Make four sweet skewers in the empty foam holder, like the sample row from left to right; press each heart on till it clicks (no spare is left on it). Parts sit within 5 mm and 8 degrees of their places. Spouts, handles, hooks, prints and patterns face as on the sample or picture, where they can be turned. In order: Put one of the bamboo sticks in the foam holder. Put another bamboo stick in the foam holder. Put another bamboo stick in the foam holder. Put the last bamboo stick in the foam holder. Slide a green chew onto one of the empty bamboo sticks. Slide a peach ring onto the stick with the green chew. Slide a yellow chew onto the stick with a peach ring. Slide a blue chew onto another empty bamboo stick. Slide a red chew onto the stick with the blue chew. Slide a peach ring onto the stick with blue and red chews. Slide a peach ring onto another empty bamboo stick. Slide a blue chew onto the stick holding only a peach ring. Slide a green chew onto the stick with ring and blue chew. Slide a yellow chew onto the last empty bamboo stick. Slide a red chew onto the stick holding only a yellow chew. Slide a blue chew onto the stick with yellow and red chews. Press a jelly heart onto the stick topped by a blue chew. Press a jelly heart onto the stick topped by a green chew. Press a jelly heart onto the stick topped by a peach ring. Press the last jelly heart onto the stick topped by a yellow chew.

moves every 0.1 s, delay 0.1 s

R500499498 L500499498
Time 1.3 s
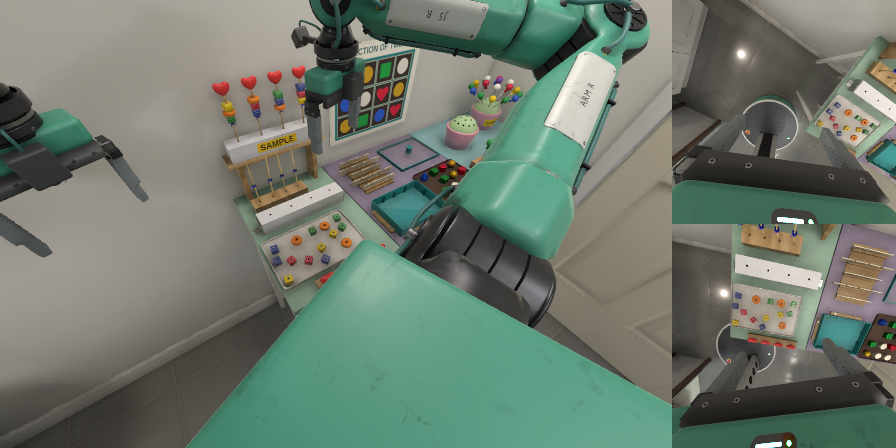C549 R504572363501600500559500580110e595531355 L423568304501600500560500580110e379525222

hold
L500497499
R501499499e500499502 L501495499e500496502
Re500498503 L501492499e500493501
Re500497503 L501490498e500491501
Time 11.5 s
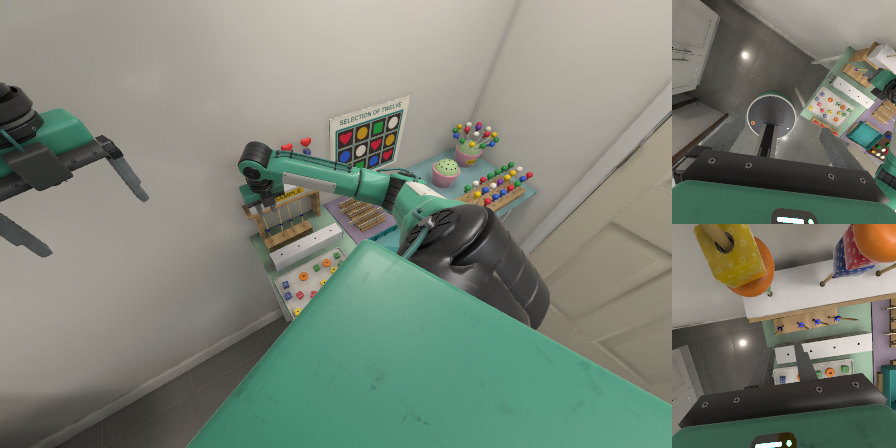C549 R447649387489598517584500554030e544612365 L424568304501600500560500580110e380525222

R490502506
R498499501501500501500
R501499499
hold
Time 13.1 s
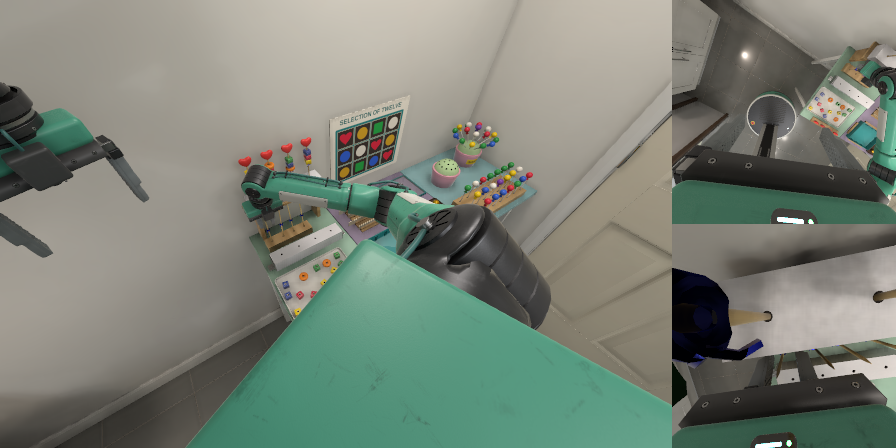C549 R445668390488598517584500554030e542618361 L424568304501600500560500580110e380525222

R500498498501500500470
hold
R501499499500500500500
R501499499
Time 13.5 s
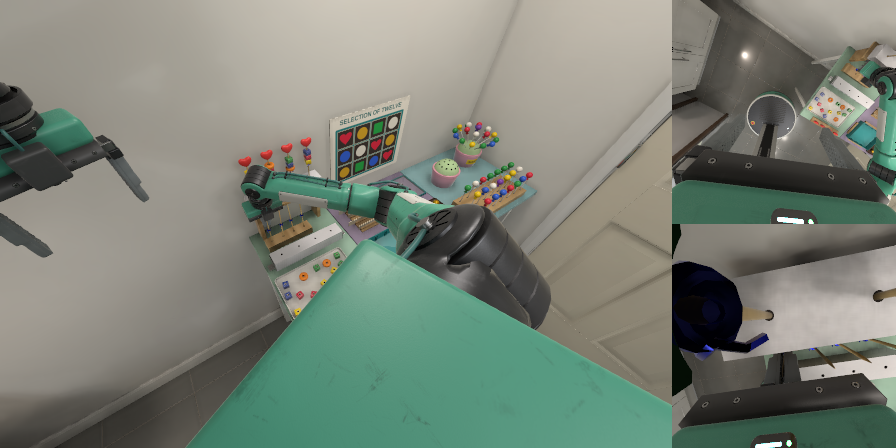C549 R445667390488598518584500554003e542618361 L424568304501600500560500580110e380525222

R500497499
R500485498
R499471498e497489507
R500466498
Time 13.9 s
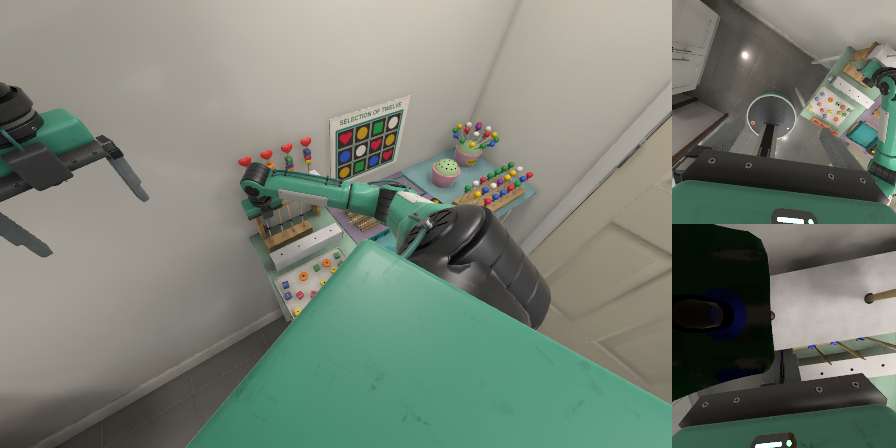C549 R445662390488598518584500554003e542616362 L424568304501600500560500580110e380525222

R501470496500499500500
R503480493500493500500
R504490492500485500500
R504497491500482500500
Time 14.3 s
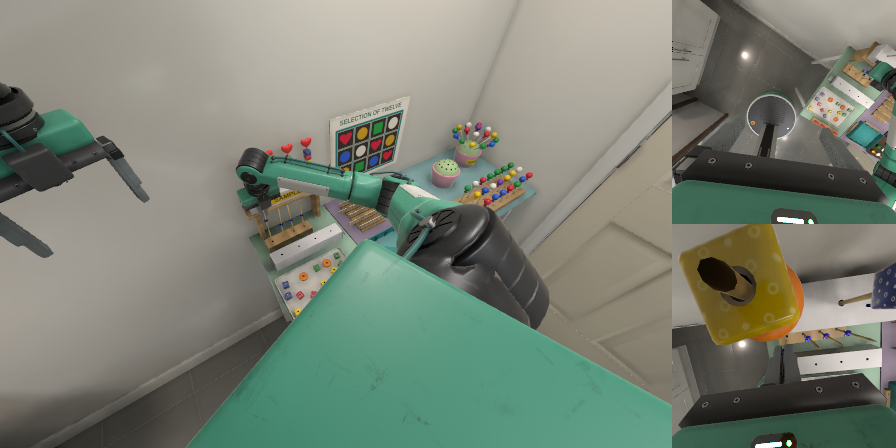C549 R446653388486598517578500563003e544612364 L424569304501600500560500580110e380525222

R504499491500481500500
R504499491500481500500
R505499491500481500500
R505499490500481500500
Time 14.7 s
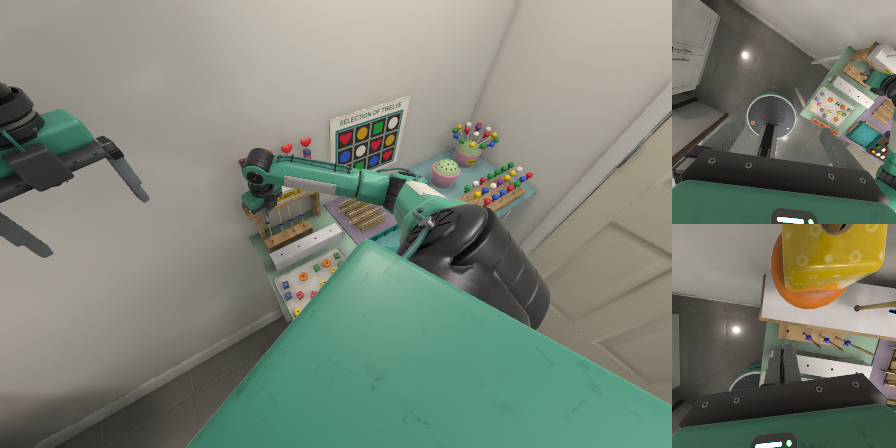C549 R447654385483598512557500582003e548610365 L424569304501600500560500580110e380525222

R505499490500481500500
R505499490500481500500
R505499490500481500500
R505499490500481500500
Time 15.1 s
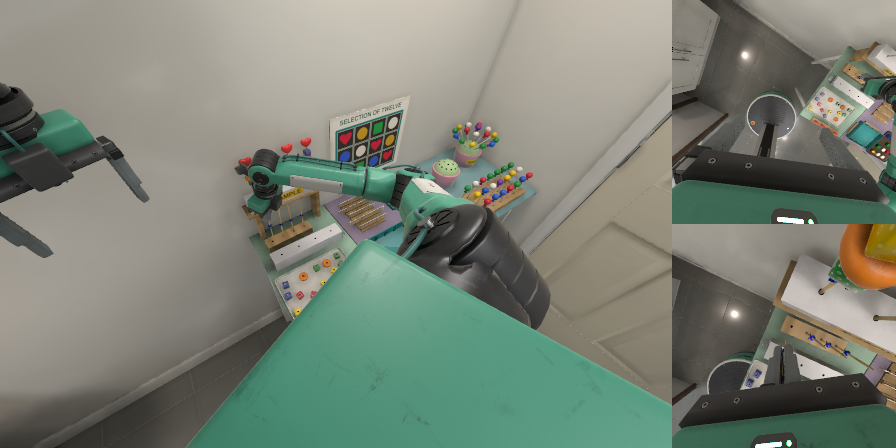C549 R449654381480598507532500595003e552608366 L424569304501600500560500580110e380525222

R505499491500481500500
R505499490500481500500
R505499490500481500500
R505499491500481500500
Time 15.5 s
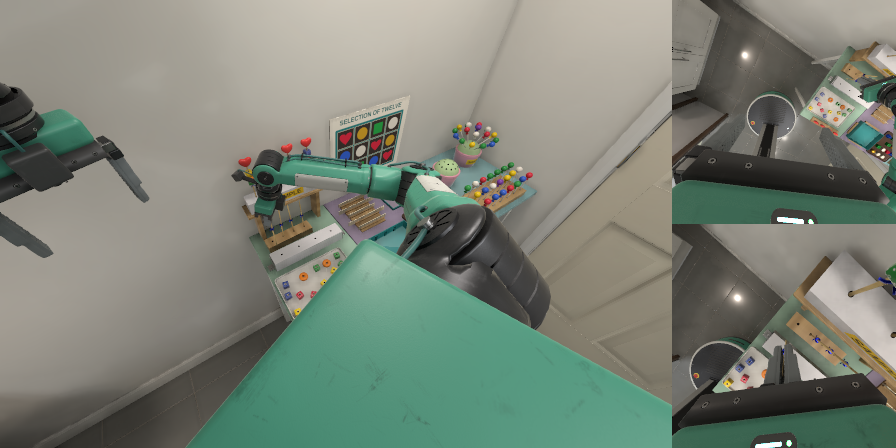C549 R451654378479598501504500600003e555606366 L424569304501600500560500580110e380525222

R505499490500481500500
R505498490500481500500
R506499490500481500500
R506499491500481500500
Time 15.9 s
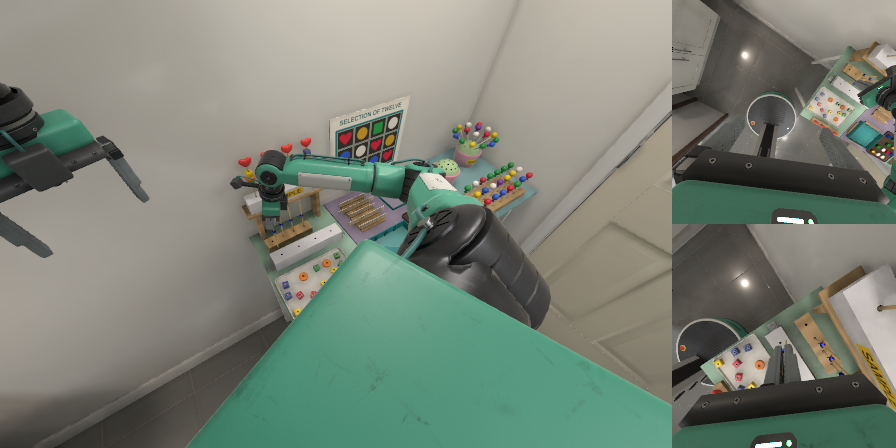C549 R453654374480598495476500597003e557604367 L424569304501600500560500580110e380525222

R506499491500481500500
R505498490500481500500
R505499491500482500500
R503499494500489500500
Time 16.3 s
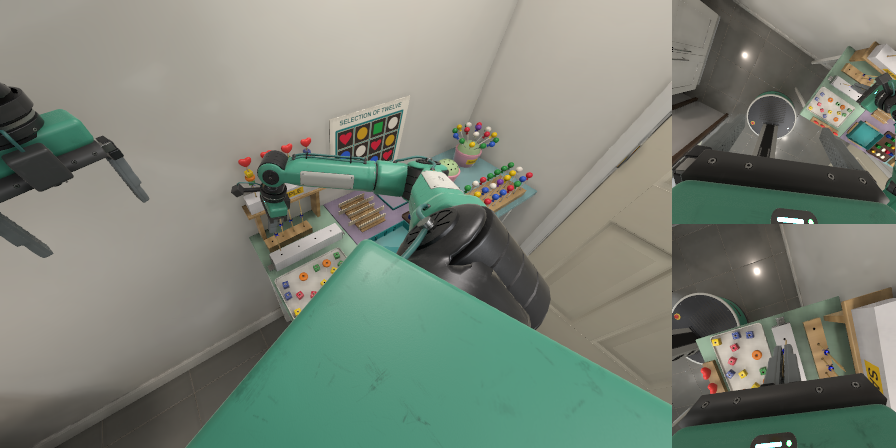C549 R456654371482598489450500587003e558603367 L424569304501600500560500580110e380525222

R502499497
hold
hold
R500505498501500501500
R500511498
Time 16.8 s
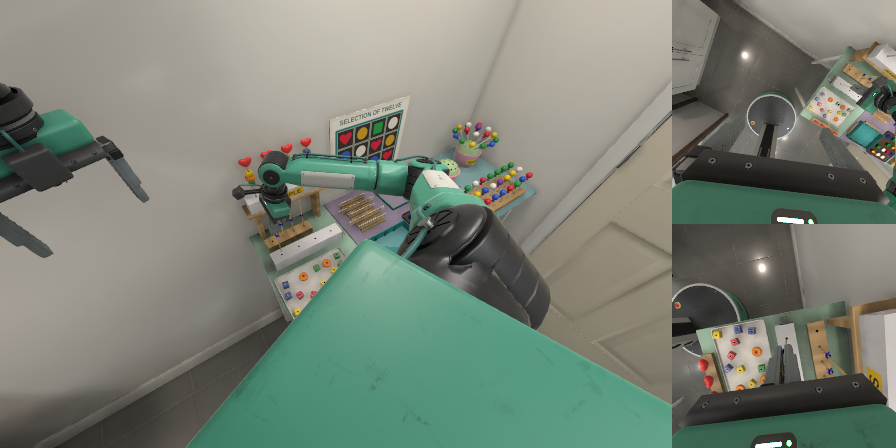C549 R456654370482598489448500585003e559603367 L424569304501600500560500580110e380525222

R500513498
R500511499
R500515499
R501521498
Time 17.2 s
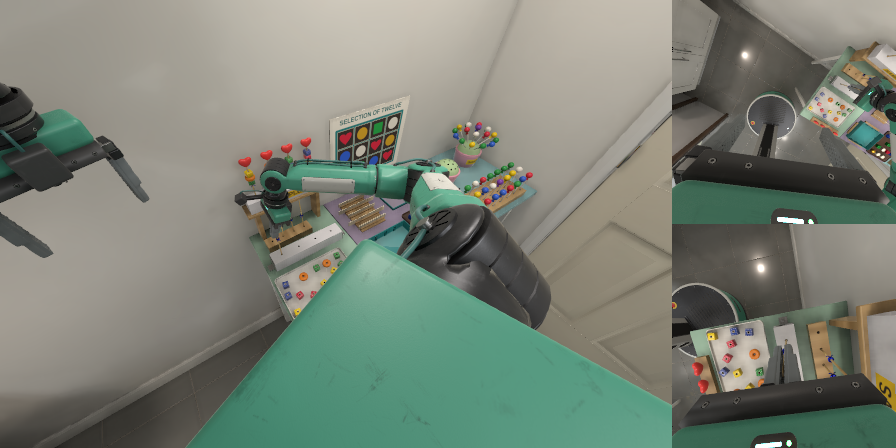C549 R456659370481598489448500585003e559605366 L424569304501600500560500580110e380525222

R501523498
R500520499
R500513499
hold
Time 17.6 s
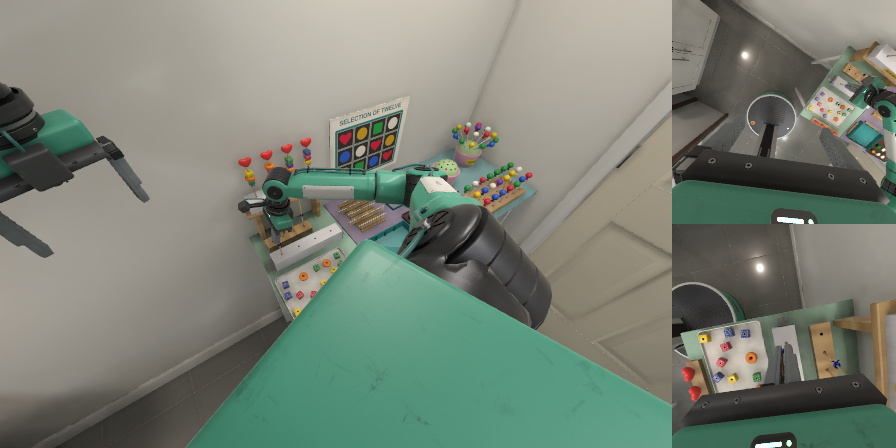C549 R456667370481598489448500585003e558607365 L424569304501600500560500580110e380525223

hold
R501504498500500500527
hold
hold
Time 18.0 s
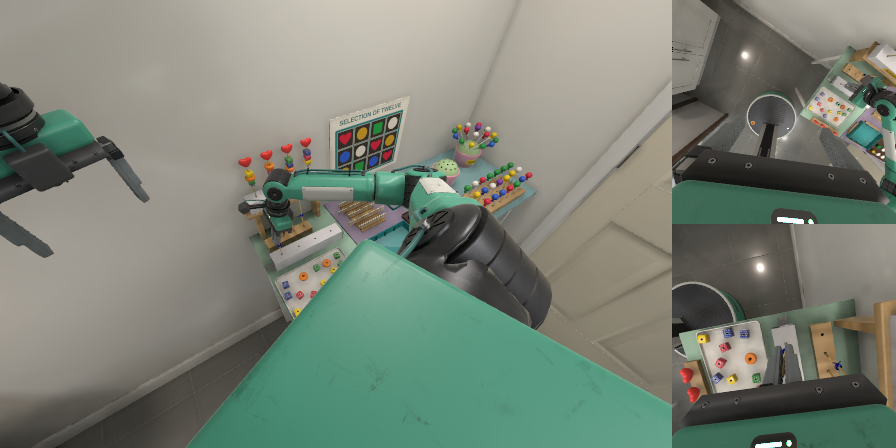C549 R456668370482598489447500585026e558608365 L424569304501600500560500580110e380525223

hold
R498495498501504500500
R494490497501512500500
R491485497500517500500
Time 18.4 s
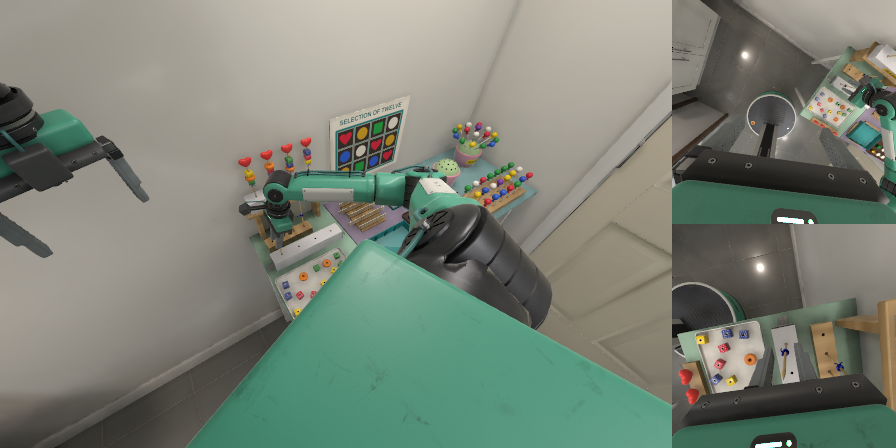C549 R455667370481598490451499587030e558608365 L424568304501600500560500580110e380525222

R490484497500519500500
R490484498500520500500
R490484499500520500500
R492483502500519500500
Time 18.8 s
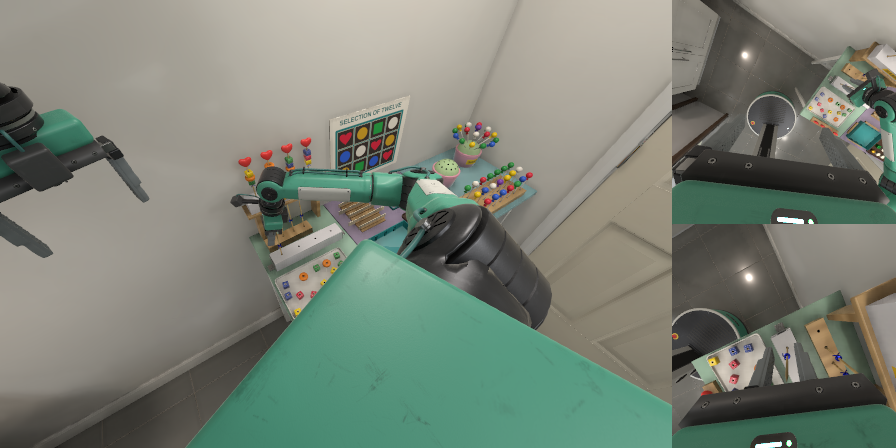C549 R451661369479598496478500598030e555609365 L424569304501600500560500580110e380525222

R493483504500519500500
R496485507500519500500
R499487510500519500500e495497503
R502490513500519500500
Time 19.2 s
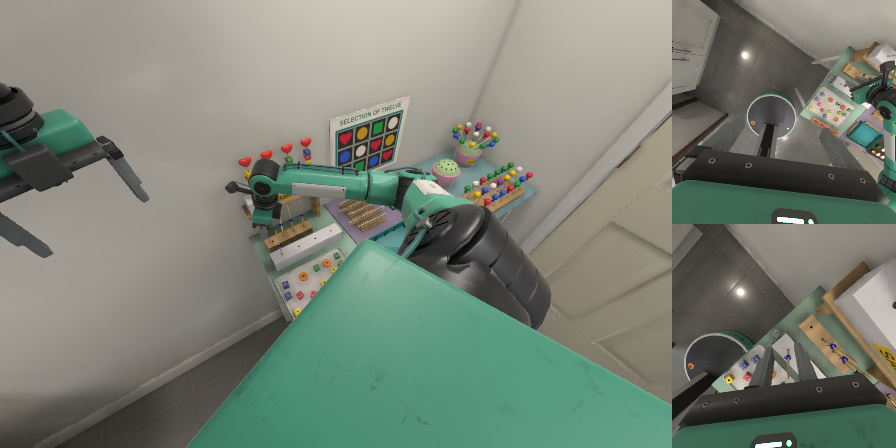C549 R449655372479598502506500600030e553609365 L424569304501600500560500580110e380525222

R504493515500519500500
R505495516500519500500
R506495516500519500500
R506496516500519500500
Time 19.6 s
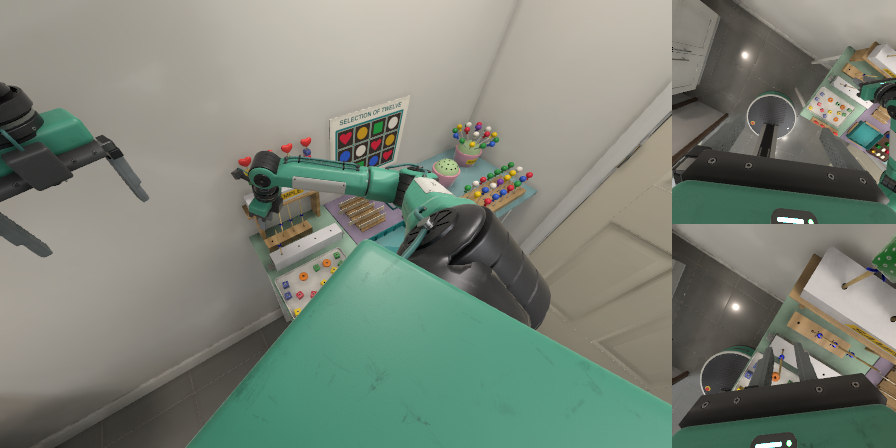C549 R450652379480598507534500594030e553608366 L424568304501600500560500580110e380525222

R506496516501519499500
R505496517501519499500
R504496517500519500500
R504497516500519500500
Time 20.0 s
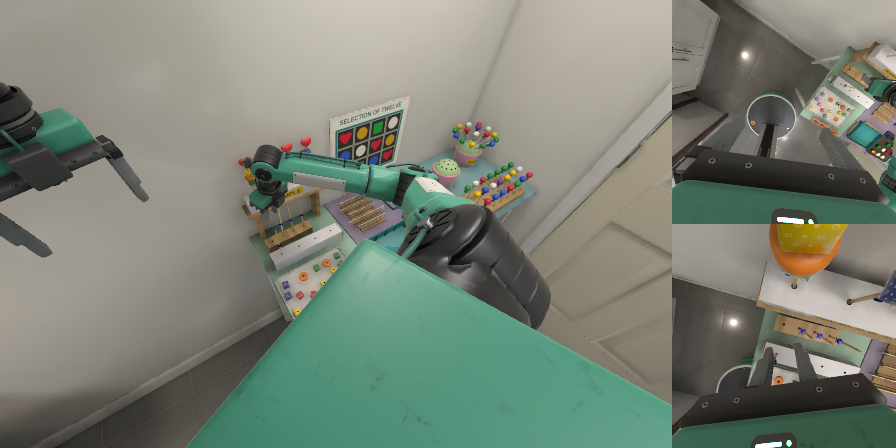C549 R452651387484598513559499581030e553608366 L424568304501600500560500580110e380525222

R504496516500519500500
R505496516500519500500
R505497515500518500500
R503498511501514500500
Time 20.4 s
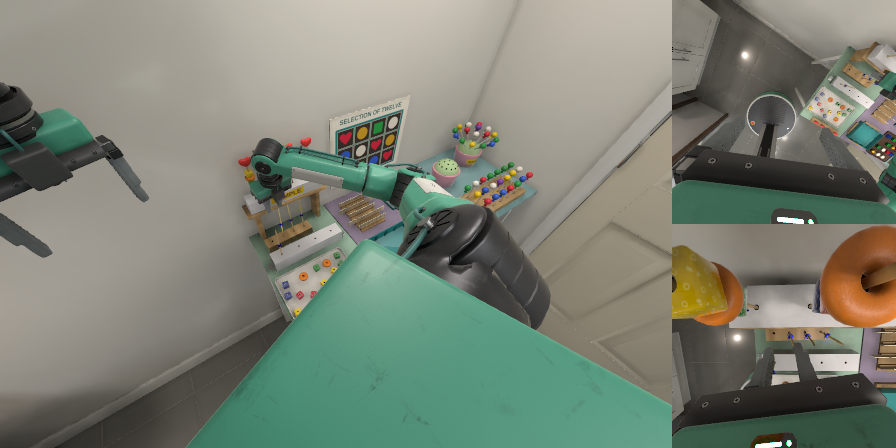C549 R454650394488598516579500561030e551609366 L424568304501600500560500580110e380525222

hold
hold
hold
R500509498
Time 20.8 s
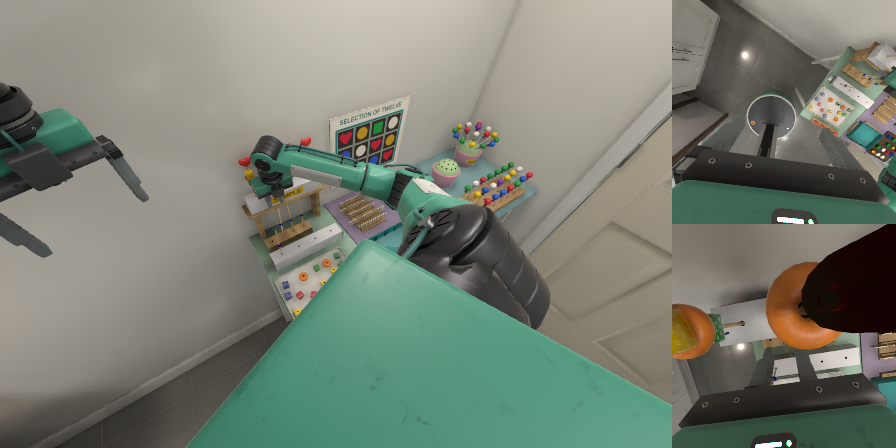C549 R455650396489598518584499554030e550609365 L424568304501600500560500580110e380525222

R499521498
R499530498499500500500
R499532498
R500527498
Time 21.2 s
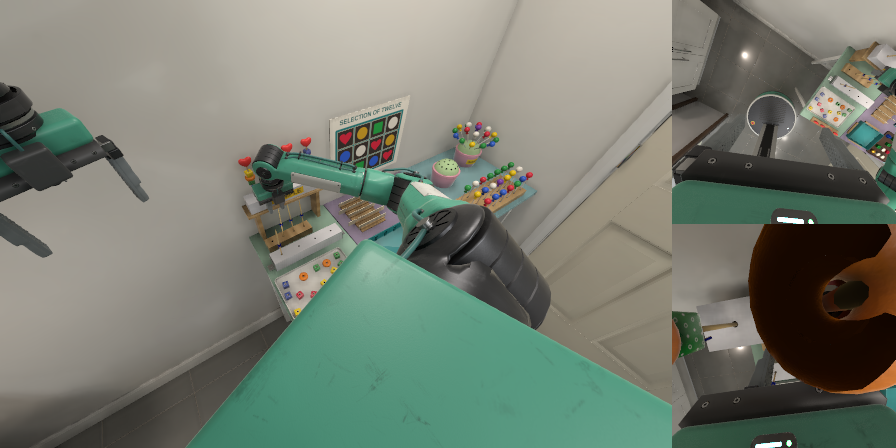C549 R454659396489598517584500554030e550613363 L424568304501600500560500580110e380525222

R501518498
R500509499
R500504498
R500501498
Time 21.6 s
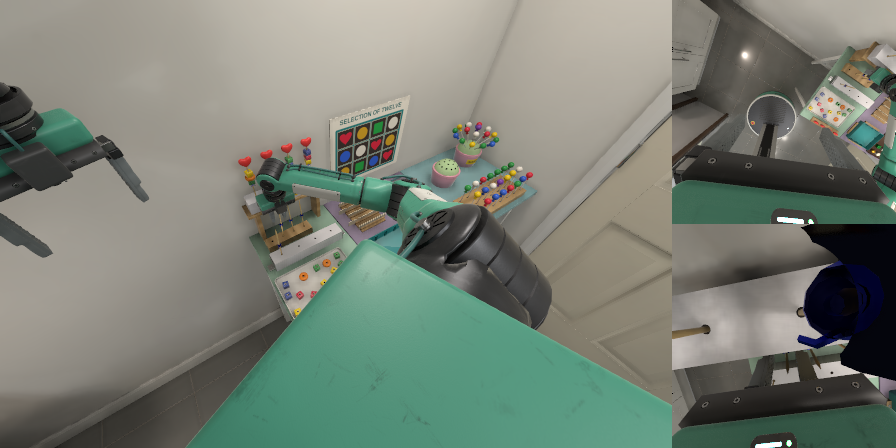C549 R454667396489598517584500554030e550615362 L424568304501600500560500580110e380525222

hold
R501499499500500500470
hold
hold
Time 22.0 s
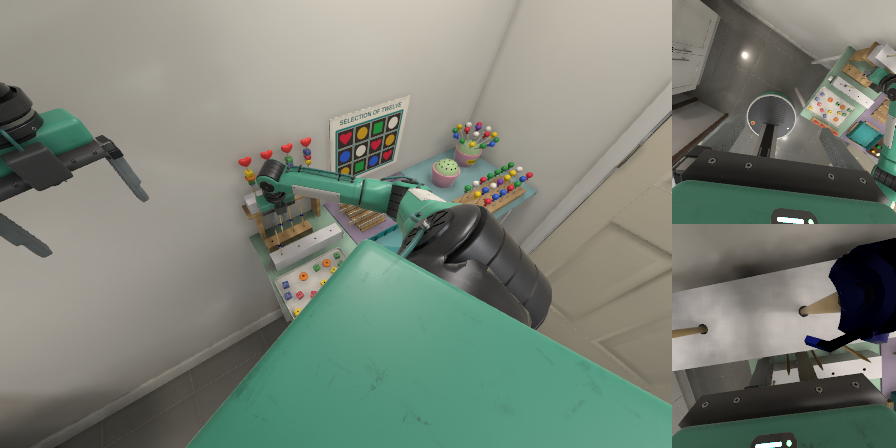C549 R454667396489598517584500554015e550615362 L424568304501600500560500580110e380525222

R500498499
R500496499
R500484499
R501471499
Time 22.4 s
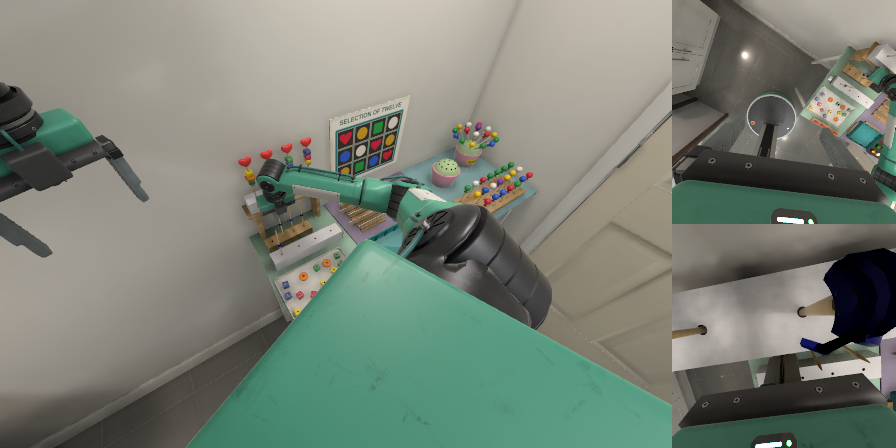C549 R454666396489598517584500554003e550614362 L424568304501600500560500580110e380525222

R502466498
R503470497501499500500
R504480495500492500500
R505490494500485500500
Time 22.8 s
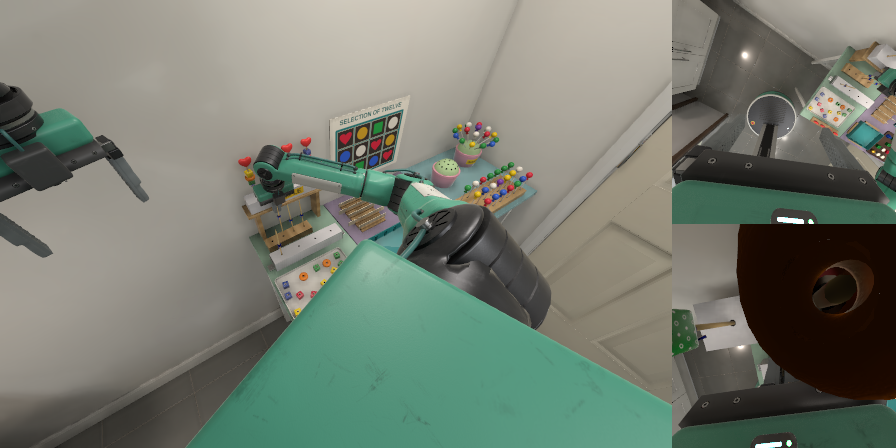C549 R455654396489598518583500556003e552610365 L424568304501600500560500580110e380525222

R506497493500482500500e511491503
R507499492500481500500
R506499491500481501500
R506499491500481500500
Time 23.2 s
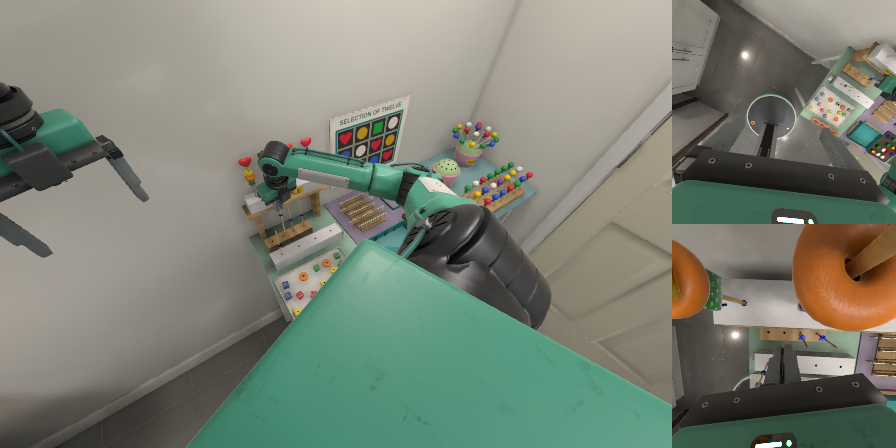C549 R457653393484598514565500576003e557606365 L424568304501600500560500580110e380525222

R506499491500481500500
R506499492500481500500
R507499492500481500500
R507499492500481500500
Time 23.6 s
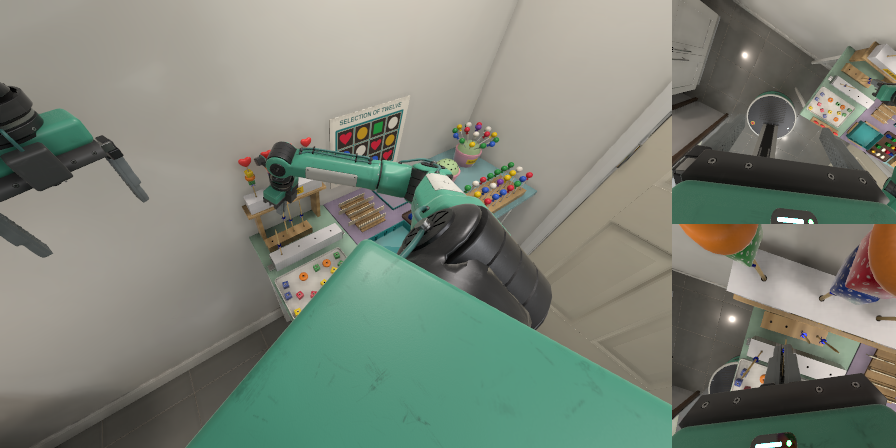C549 R460653390481598509542500591003e562603366 L424568304501600500560500580110e380525222

R507499491500481500500
R507499491500481500500
R507498491500481500500
R506499491500481500500
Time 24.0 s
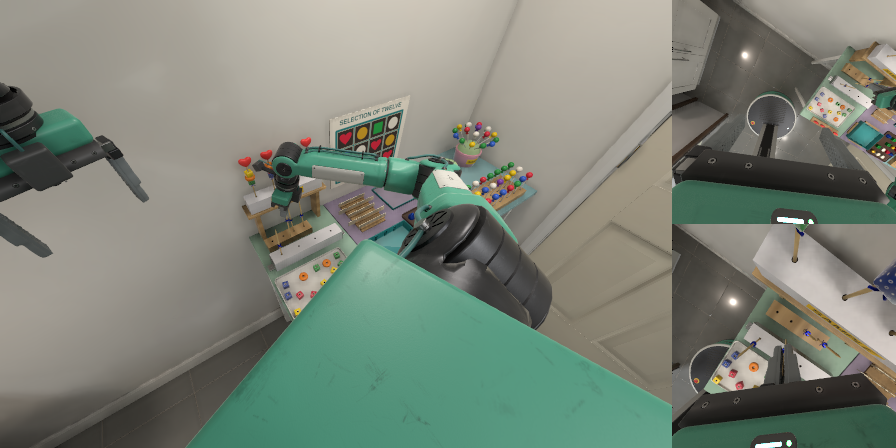C549 R463653387479598503515500599003e565601366 L424568304501600500560500580110e380525222

R507499492500481500500
R507499492500481500500
R507499491500481500500
R507499490500481500500
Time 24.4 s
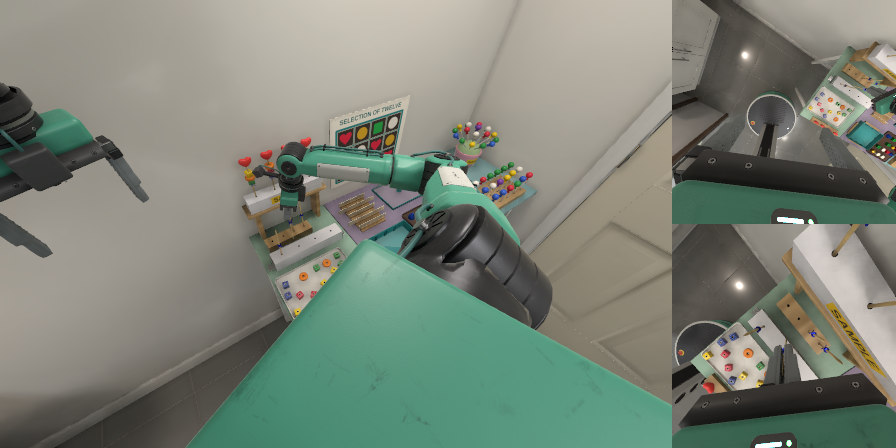C549 R465653384479598497486500599003e568598366 L424568304501600500560500580110e380525222

R507499491500481500500
R507499491500481500500
R508499492500481500500
R507499492500483500500
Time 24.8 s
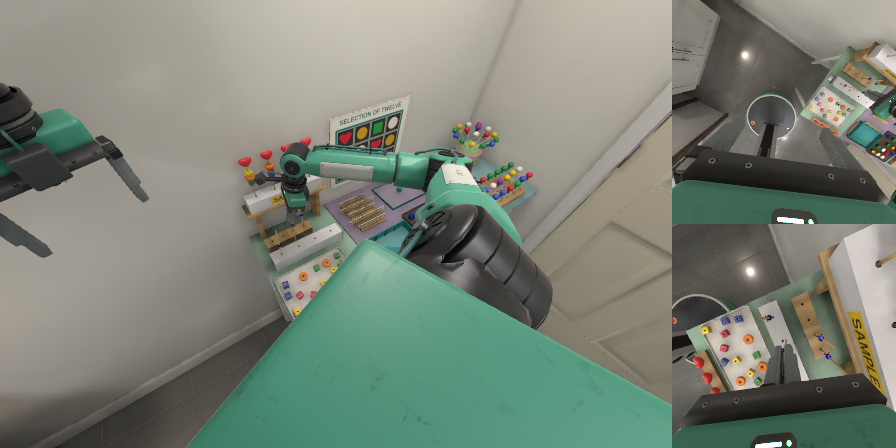C549 R468653380481598491459500591003e570596366 L424568304501600500560500580110e380525222

R504499495500490500500
R502499497500496500500
hold
R500498499
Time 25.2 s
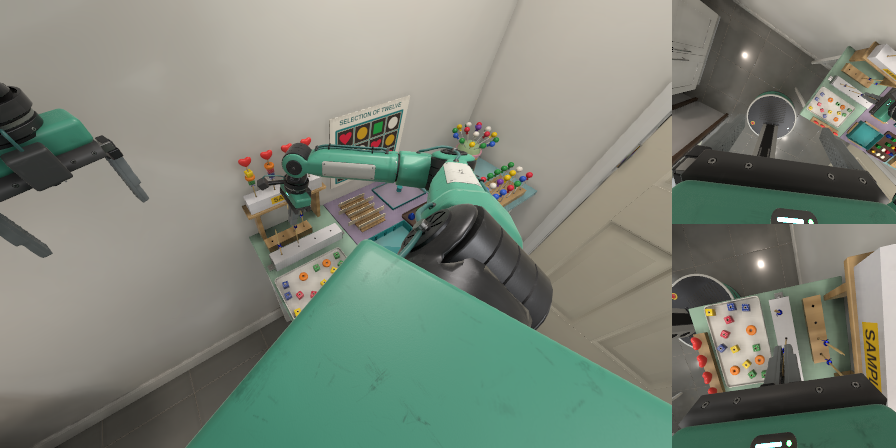C549 R470654379482598488447501585003e571596366 L424568304501600500560500580110e380525222

hold
hold
R500505498501500500500
R500511498
R501513498501500500500
